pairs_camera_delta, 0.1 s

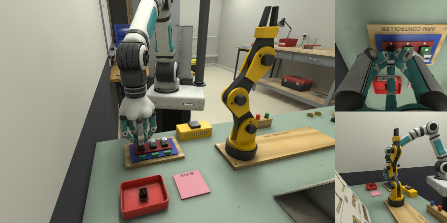R -90 86 548, 1 90 44, 78 27 -57, 14, tips 0 -14 146, 12 -5 146, 8 11 146, -11 14 146, -14 -5 146. Base. Camera 1188, -1 -90 -44

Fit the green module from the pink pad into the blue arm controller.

position x=+1 y=+2 z=+2 rotation rx=+0.1 ry=+0.4 rz=+0.3 grip=-14 thumb thumb_x=+0 thumb_y=+9 thumb_z=-5 index index_x=-13 index_y=+8 index_z=-9 middle middle_x=-9 middle_y=-11 middle_z=-8 ring ring_x=+8 ring_y=-14 ring_z=-9 little little_x=+14 little_y=+4 little_z=-9 | base forward=+0 left=+0 turn_left=+0.0
